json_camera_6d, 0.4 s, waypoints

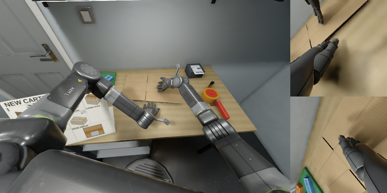R 52 -110 766, -92 -16 35, 33 12 94, 30, tips 55 104 74, 27 143 97, 4 153 102, -14 141 102, -40 123 85. L 38 146 718, 0 62 79, -21 77 -61, 29, tips 55 -104 74, 27 -144 97, 4 -153 102, -17 -146 97, -40 -123 85. Base. Head 14 52. Camera 644, 0 -62 -78
{"right": {"position": [0.052, -0.110, 0.766], "rotation": [0.188, -0.981, 0.057, 0.333, 0.118, 0.936], "gripper": 0.030, "thumb": [0.055, 0.104, 0.074], "index": [0.027, 0.143, 0.097], "middle": [0.004, 0.153, 0.102], "ring": [-0.014, 0.141, 0.102], "little": [-0.040, 0.123, 0.085]}, "left": {"position": [0.038, 0.146, 0.718], "rotation": [0.978, 0.164, -0.131, -0.210, 0.768, -0.605], "gripper": 0.029, "thumb": [0.055, -0.104, 0.074], "index": [0.027, -0.144, 0.097], "middle": [0.004, -0.153, 0.102], "ring": [-0.017, -0.146, 0.097], "little": [-0.040, -0.123, 0.085]}, "base": [0.000, 0.000, 0.000], "head": [0.239, 0.902]}

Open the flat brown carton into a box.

{"right": {"position": [0.052, -0.102, 0.773], "rotation": [0.197, -0.978, 0.075, 0.319, 0.136, 0.938], "gripper": 0.031, "thumb": [0.056, 0.104, 0.074], "index": [0.027, 0.143, 0.097], "middle": [0.001, 0.157, 0.097], "ring": [-0.027, 0.152, 0.085], "little": [-0.040, 0.122, 0.085]}, "left": {"position": [0.038, 0.145, 0.719], "rotation": [0.978, 0.165, -0.131, -0.210, 0.767, -0.606], "gripper": 0.030, "thumb": [0.055, -0.104, 0.074], "index": [0.027, -0.143, 0.096], "middle": [0.004, -0.154, 0.101], "ring": [-0.017, -0.145, 0.098], "little": [-0.040, -0.123, 0.085]}, "base": [0.000, 0.000, 0.000], "head": [0.239, 0.901]}
